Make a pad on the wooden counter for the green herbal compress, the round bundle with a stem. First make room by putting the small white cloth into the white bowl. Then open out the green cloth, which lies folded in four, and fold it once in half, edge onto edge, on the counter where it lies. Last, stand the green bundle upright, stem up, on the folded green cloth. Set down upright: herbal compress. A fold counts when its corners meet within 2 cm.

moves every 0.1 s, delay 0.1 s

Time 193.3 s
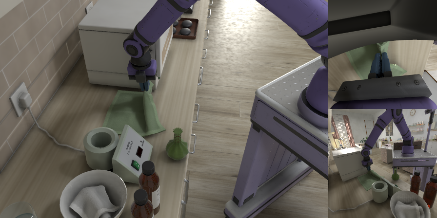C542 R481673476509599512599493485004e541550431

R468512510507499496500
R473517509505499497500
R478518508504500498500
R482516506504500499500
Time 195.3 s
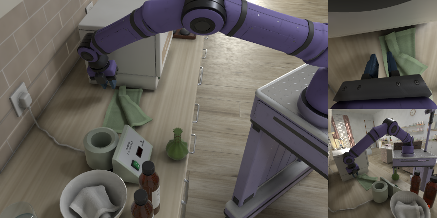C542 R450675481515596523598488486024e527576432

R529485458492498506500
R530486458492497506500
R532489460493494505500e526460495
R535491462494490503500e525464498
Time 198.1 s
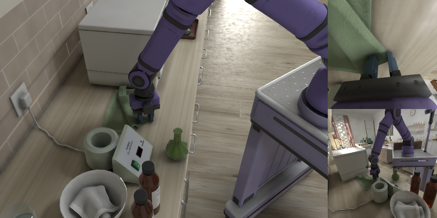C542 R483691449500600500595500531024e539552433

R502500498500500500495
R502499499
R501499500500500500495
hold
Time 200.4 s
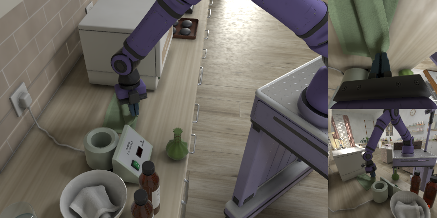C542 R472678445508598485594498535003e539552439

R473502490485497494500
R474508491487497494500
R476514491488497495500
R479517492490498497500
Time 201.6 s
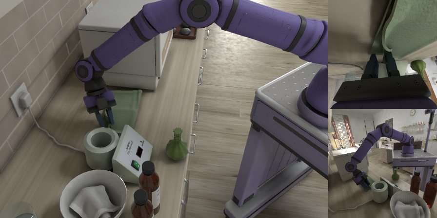C542 R450686439523586455590498543024e525583451

R481499495
R479497495
R484490495
R491482497500500501500
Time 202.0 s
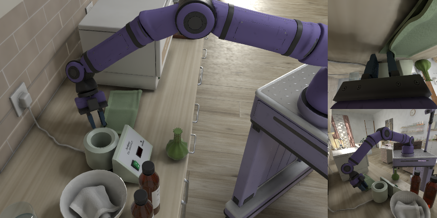C542 R442685437523586455590498543024e523591449

R500476501502501502500
R507474505504502502500
R515479509508504503500
R521486513512506504497
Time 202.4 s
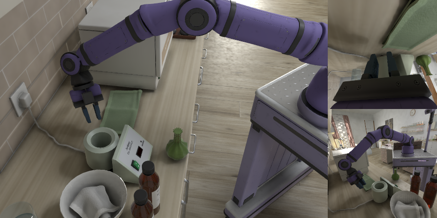C542 R441677437521588458591498541024e524585448

R524489516513507505500
R525489518514508506500e519457490
R526489518515508506500
R527489518515508505500
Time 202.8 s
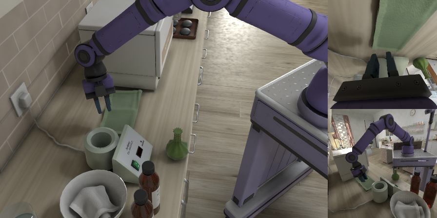C542 R450672444511596473595498531021e532565444

R525489517514507504500
R522490516513506504500
R517492511510505504500
R513494507507504503500
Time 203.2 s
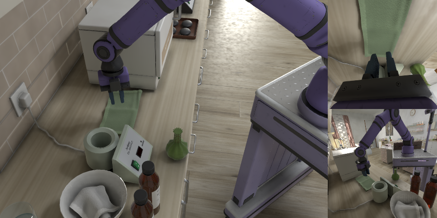C542 R461668451502600494598499520021e540551436

R507496504
hold
hold
hold
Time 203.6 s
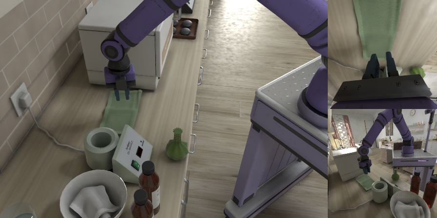C542 R464667453500600500599500517021e542548433

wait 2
R500500502500497500500
R499502504500493500500
R498504507500489500500
R497505509500485500500
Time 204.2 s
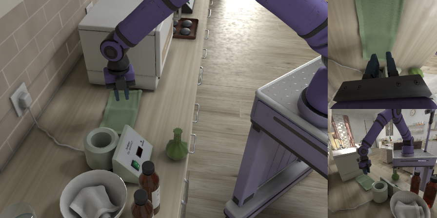C542 R463667454500600500598500522021e541549434

R496507511500483500500
R496507512500482500500
R496507511500482500500
R496506511500482500500
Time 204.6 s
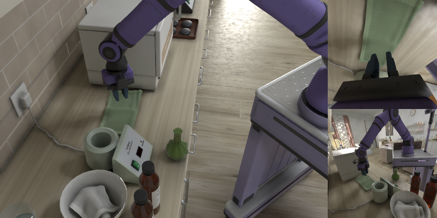C542 R461671459500600500589500546021e539552440

R495507511500482501500
R496507512500482501503
R496507512500482500500
R495506512500481500500
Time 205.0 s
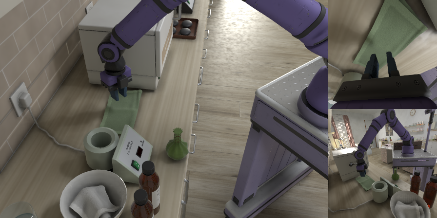C542 R459674464500600500573500568024e537556446

R496507511500482500500
R496507511500482500500
R496507512500482500500
R496507512500482500500
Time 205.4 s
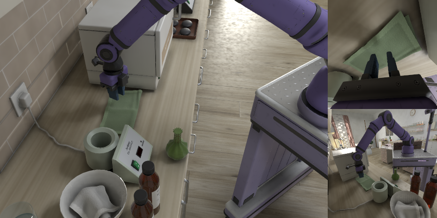C542 R457678469500600500551500586024e535560453

R495506511500482501500
R496507511500482501503
R496507510500483500500
R497506508500486500500
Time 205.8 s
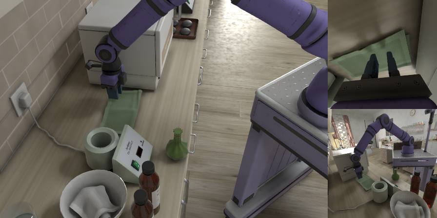C542 R454682474500600500525500597027e534565459

R498507506500490500500
R500509504500494500500
R500511502
R500511501
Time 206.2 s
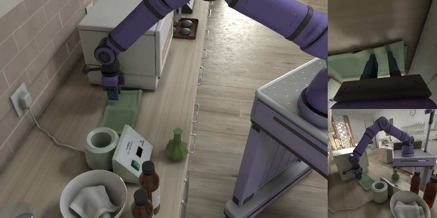C542 R453686477500600500509500600027e533569462

R501507500
R502501500500500500497
R502499500500500500496
R501499500
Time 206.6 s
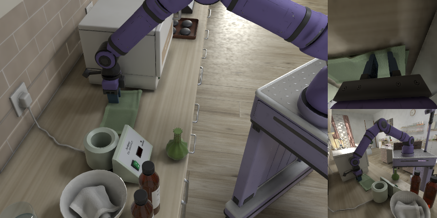C542 R453689478500600500509500600024e532571463

R501499499500500500503
hold
hold
hold
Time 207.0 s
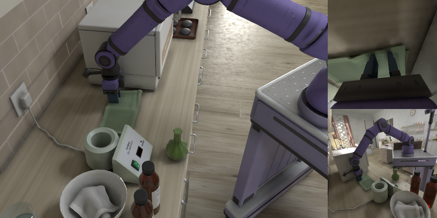C542 R453689477500600500509500600026e532571463

R502499500500500501495
R503499500500500501490
R502498500500500500500
R500499500500500500496
R501499500
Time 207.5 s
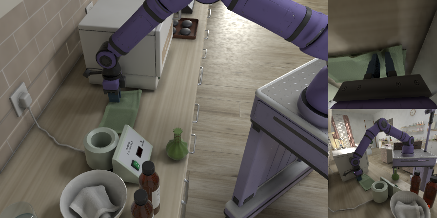C542 R453689477500600500509500600016e532571463

R502499500500500500496
R501499500
hold
hold
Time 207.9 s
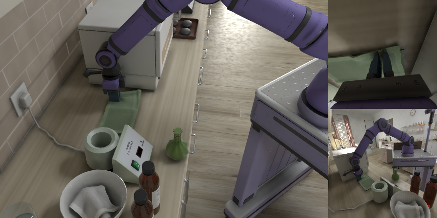C542 R453689478500600500509500600008e532571463

R502499499
hold
R502499500
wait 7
R501499500500500500517
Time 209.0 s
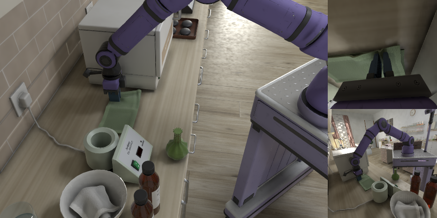C542 R453689477500600500509500600008e532571463

hold
hold
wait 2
R501492499
R501483499
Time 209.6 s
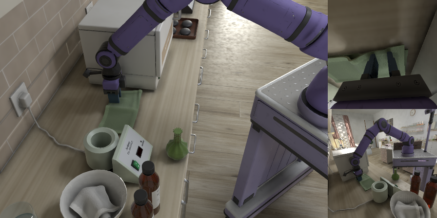C542 R453689478500600500509500600025e532571463

R502475494
R502471488
R501474485e507484494
R502482487
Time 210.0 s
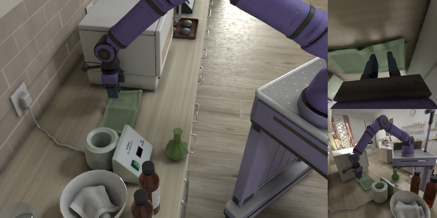C542 R453680475500600500509500600025e535564461

R502490492
R501496497
hold
hold
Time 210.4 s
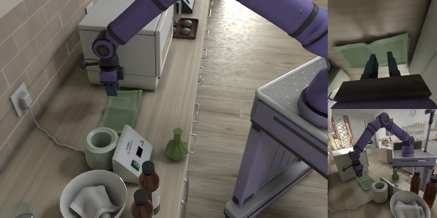C542 R453676471500600500509500600025e536561459

R494502504
R486507508500500500496
R476514512
R470518514
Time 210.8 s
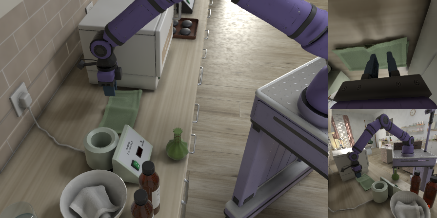C542 R450677473500600500509500600021e534565460

R474519513
R483517509
R491517504
R497516501
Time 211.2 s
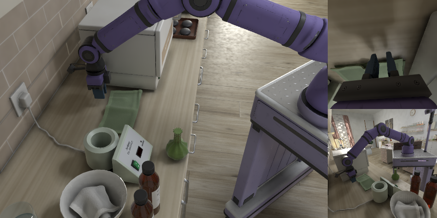C542 R439686479501600500509500600021e528582463

R503510500
R507505500
R510500500
R511498500
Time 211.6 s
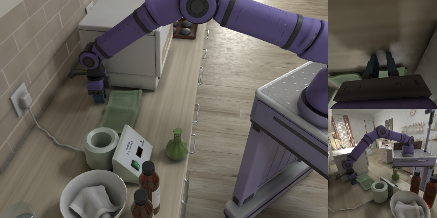C542 R439691479500600500509500600021e527585463

R511498501
R511499501
R511498500500500500497
R510498500
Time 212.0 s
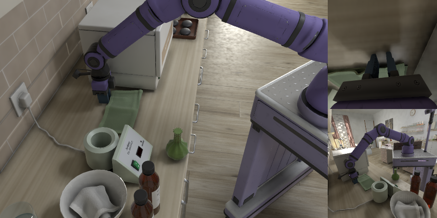C542 R443692479500600500509500600021e528581463

hold
R501498500
R499493499
R498486499
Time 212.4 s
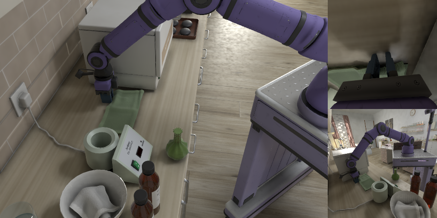C542 R445691479500600500509500600018e529579464

R499480497
R503476494500500501503
R509472489
R516471484500501500506
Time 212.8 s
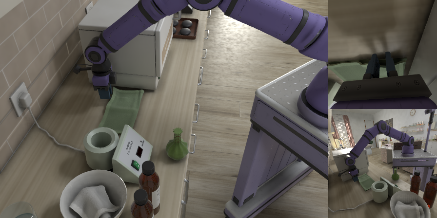C542 R445684478500600500509500600022e530574462

R526475477
R534480473500502500505
R537482472500503500500
R537483472500502500505
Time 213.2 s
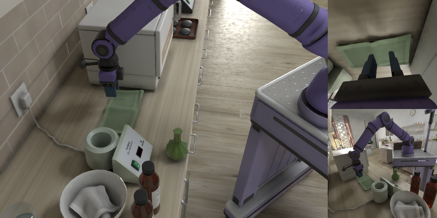C542 R455674468499600500511500599033e537558457

R538483471500502499500
R538482471500502499506
R537482471500502500500e523471486
R537483472500502500504
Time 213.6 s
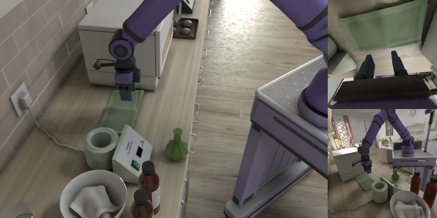C542 R470667455500600500514500599044e546544449

R536484473500502500500
R533485474
R525488481500501499500
R517491488
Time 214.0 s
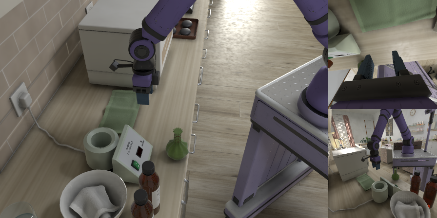C542 R485660443499600500516500599048e557532442

R509495494
R504498498500501500503
hold
R501499500
